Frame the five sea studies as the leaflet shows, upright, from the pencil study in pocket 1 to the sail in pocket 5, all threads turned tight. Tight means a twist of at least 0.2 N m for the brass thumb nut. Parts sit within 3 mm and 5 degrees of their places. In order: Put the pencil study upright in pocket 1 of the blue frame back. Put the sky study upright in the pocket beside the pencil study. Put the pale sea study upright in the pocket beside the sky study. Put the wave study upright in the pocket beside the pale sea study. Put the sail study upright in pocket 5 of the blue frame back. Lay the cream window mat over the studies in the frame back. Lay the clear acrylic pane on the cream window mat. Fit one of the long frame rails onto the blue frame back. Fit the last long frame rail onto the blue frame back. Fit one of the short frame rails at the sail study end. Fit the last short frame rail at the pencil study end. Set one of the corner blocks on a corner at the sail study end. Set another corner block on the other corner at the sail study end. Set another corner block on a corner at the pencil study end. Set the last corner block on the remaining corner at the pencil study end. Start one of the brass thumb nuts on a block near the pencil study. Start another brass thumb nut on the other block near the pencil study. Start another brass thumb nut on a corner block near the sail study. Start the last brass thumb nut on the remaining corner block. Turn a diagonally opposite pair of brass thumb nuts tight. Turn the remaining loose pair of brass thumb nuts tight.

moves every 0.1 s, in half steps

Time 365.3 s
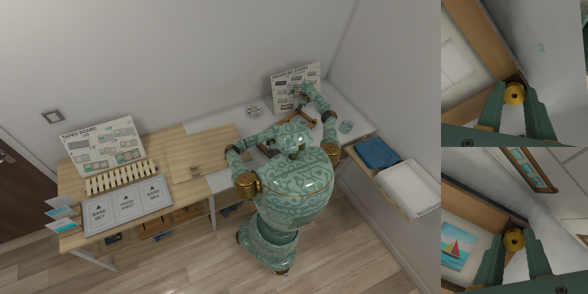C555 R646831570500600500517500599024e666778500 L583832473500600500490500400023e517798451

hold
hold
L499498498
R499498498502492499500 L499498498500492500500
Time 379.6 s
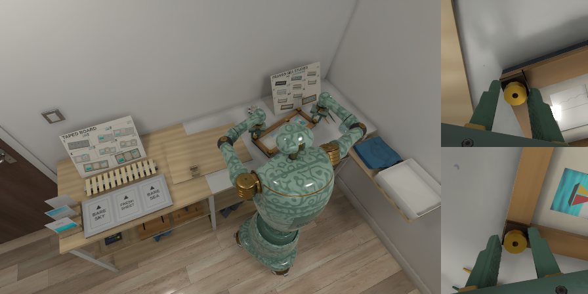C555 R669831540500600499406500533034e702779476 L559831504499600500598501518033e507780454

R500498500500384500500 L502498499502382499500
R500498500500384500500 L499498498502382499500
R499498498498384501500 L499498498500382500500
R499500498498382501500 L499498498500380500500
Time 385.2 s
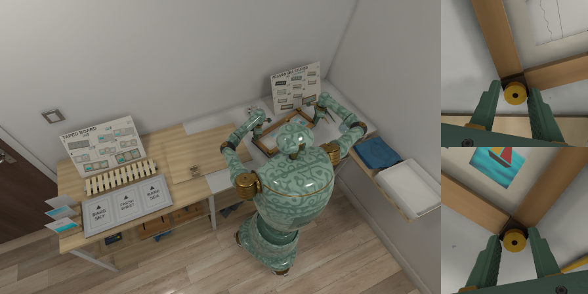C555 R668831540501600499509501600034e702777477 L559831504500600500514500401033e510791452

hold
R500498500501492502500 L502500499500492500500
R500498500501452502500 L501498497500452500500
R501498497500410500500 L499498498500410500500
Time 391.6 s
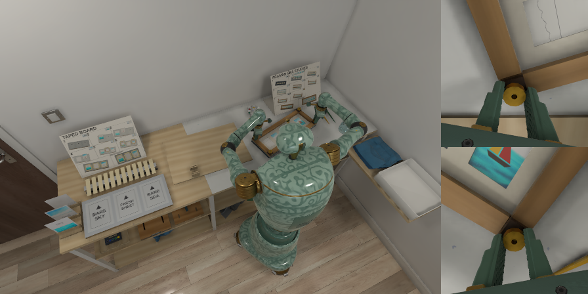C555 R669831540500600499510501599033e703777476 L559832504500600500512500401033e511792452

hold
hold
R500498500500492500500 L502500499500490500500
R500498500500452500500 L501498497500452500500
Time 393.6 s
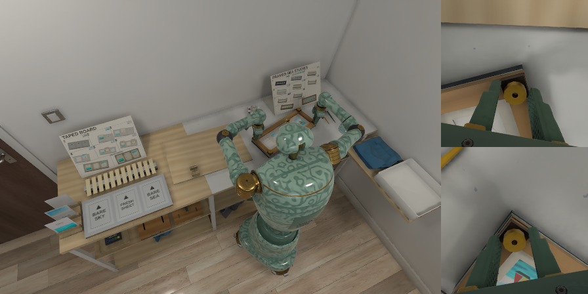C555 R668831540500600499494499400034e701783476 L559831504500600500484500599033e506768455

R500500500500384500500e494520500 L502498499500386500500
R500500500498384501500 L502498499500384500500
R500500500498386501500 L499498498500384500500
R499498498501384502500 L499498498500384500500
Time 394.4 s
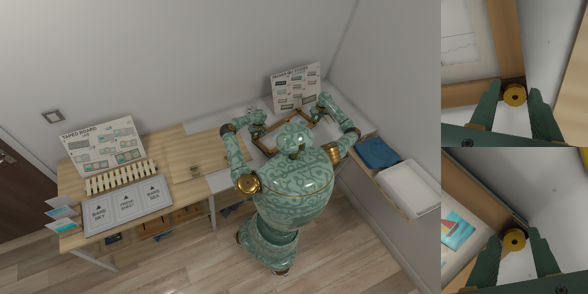C555 R668831540500600499600500506034e699791476 L559831504499600500404499473033e510754455

R501500497498390501466 L501498497500390500467
R499498498500432500500 L502498499500430500500
R500500500500474500500 L500498500500474500500
hold
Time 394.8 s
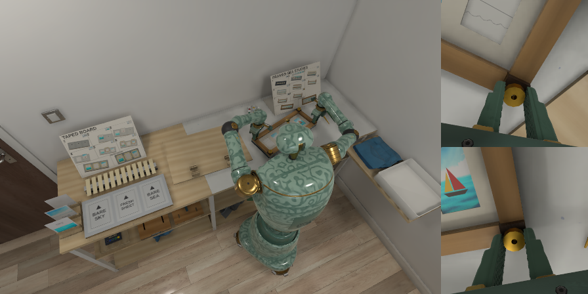C555 R668831540500600499577500564024e698793476 L559831504500600500438499421024e513750455

R500500500500508500500 L499498498500508500500
R500500500500548500500 L499498498500548500500
R500500500500592500500e506486500 L499498498500590500500
R500500500502614499500 L500498500499612498500
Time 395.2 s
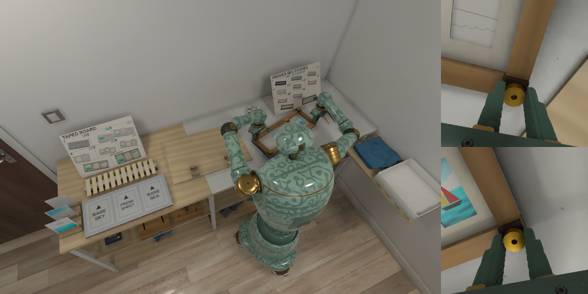C555 R668831540500600499593500536024e698792476 L559831504499600500417499445023e511753455

R502498499502618499500 L500498500499616498500e485530501
R502498499501618497500 L500498500499616498500
R502498499501618497500 L501498502499616498500
R502498499501618497500 L503498501499616498500
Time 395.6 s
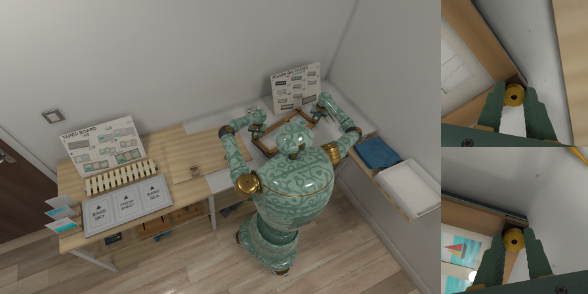C555 R668831540500600499589500454024e700787476 L559832504499600500403499525023e508760455

R502498499499618498500 L503498501499616498500
R502498499499618498500 L503498501499616498500
R502498499499616498500 L504496501499614498500
R502498499499616498500 L504496501499614498500
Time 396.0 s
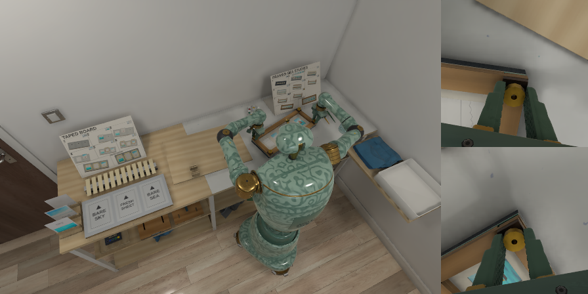C555 R668831540500600499524499403024e701784476 L559832504499600500454499589023e506767455

R502498499499616498500 L506496500499618498500
R502498499501616497500 L506496498497616499500
R502498499501616497500 L506496498497616499500
R501498497502618499500 L506496498497616499500
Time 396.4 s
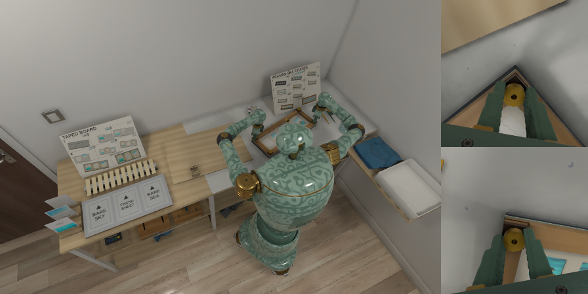C555 R668831540500600499443499418024e702782477 L559832504499600500536500593023e506774455

R501498497502616499500 L506496498497616499500
R503498497501618497500 L505496496497616499500
R501498497499618498500 L503496497499616498500
R501498497499618498500 L503496497499618498500
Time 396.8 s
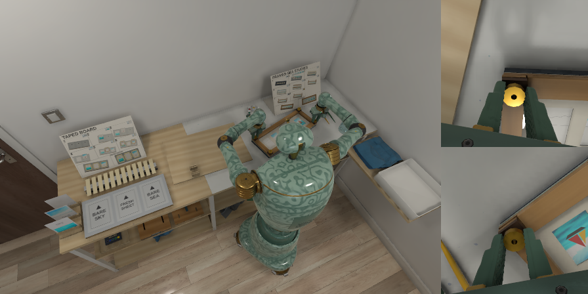C555 R668831541500600499401500489024e702780476 L559832504499600500593500536023e507780454

R501498497501616497500 L502496495498616501500
R501498497501616497500 L501496496498616501500
R501498497501608497500 L501496496498610501500
R501498497499568498500 L499496496498568501500
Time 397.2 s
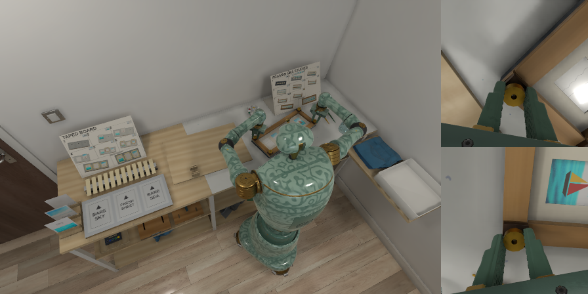C555 R668831540500600499424500565024e703778476 L560832504500600500590501457023e508786453

R501498497499530498500 L499496496500528500500
R501498497500508500500
hold
hold
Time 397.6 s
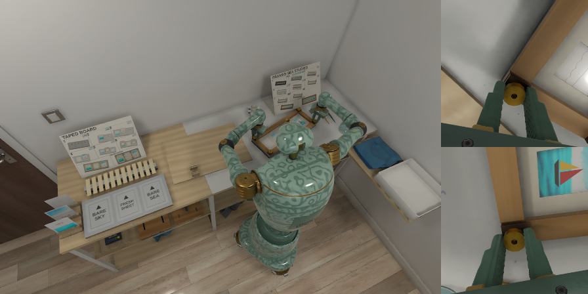C555 R668831540500600499432501574024e702778476 L560832504500600500584500446024e508787453

R501498497500526500500 L497496499498530501500
R501498497500546500500 L497496499498556501500
R501498497500536500500 L497496499501544502500
hold
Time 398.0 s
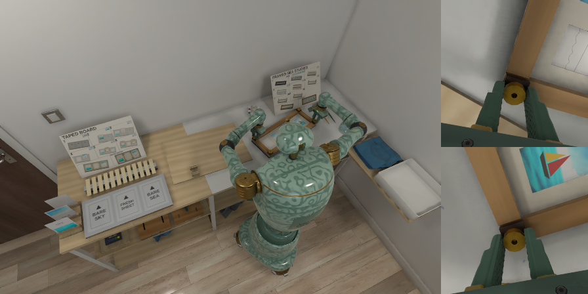C555 R668831540499600499449500586025e703778476 L560831504500600500567500426025e509788453

R501498497499504498500
hold
hold
R501498497500500500513 L498498501500500500513
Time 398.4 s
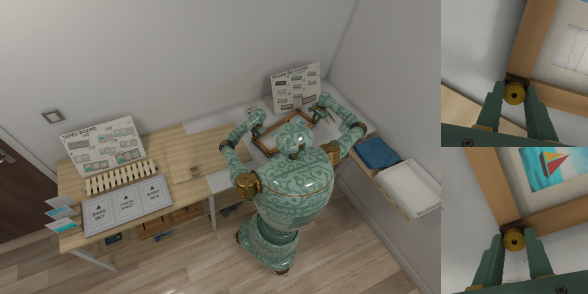C555 R668831540500600499450501586025e702778476 L560831504500600500567500426025e509789453

hold
hold
hold
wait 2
R499474498 L501474496
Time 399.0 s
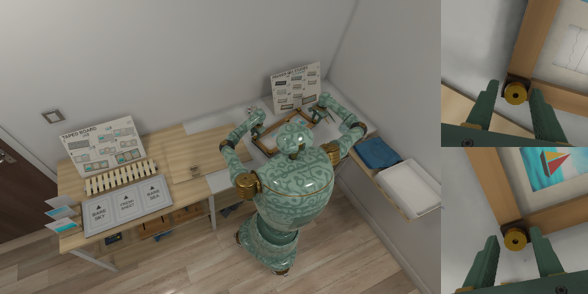C555 R669831540500600499450501586038e703778476 L559831504500600500567500426038e509788453

R502446493500500500522 L503446490500500500522
R510424475 L510424475
R518418455 L519418457
R524418443 L522418443
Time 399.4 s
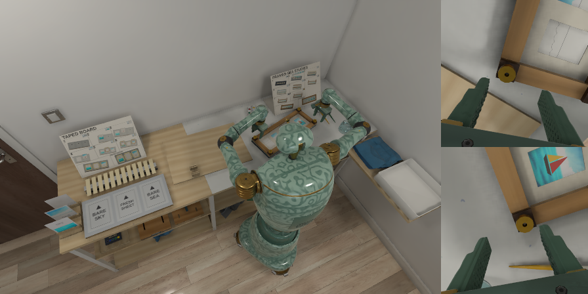C555 R670820537500600499450501586060e706773473 L561820501500600500567500426060e506778454

R525424438 L524426436
R521438446 L520438444
R515454459 L515454459
R507476478 L509476478
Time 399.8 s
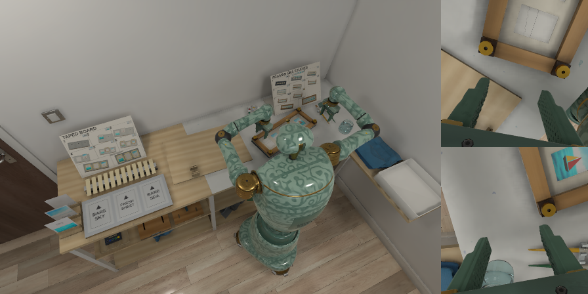C555 R675805525500600500450500586060e711767465 L565805489500600500567500426060e504766454

R504492492
L502498499500500500500
L500498500
R499498498
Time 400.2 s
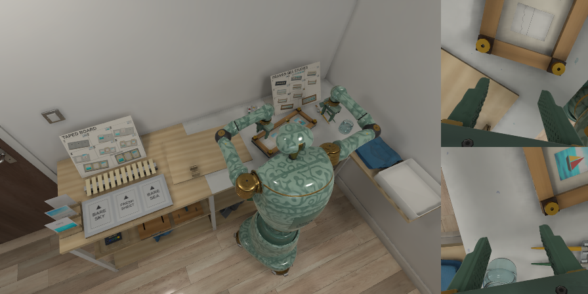C555 R675804524500600499450501586060e712766464 L566804488500600500567500426060e504765454

hold
hold
hold
hold
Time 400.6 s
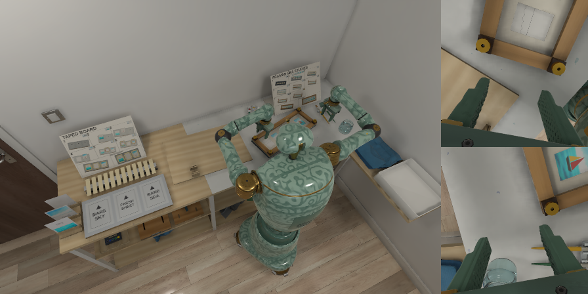C555 R675804524500600499450501586060e712767464 L566804488500600500567500426060e504765454

hold
hold
hold
hold
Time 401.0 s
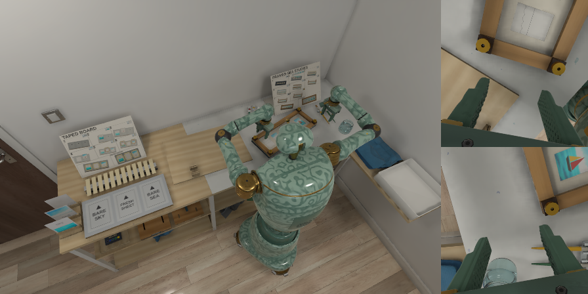C555 R675804524500600499450501586060e712767464 L566804488500600500567500426060e504765454

done
